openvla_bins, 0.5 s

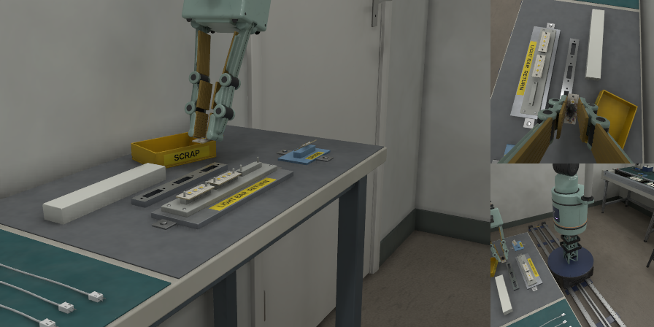R -61 -63 1004, -16 99 -1, -84 -13 52, 21. Camera 1107, -2 -96 -29

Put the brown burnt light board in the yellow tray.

84 116 171 126 128 130 28
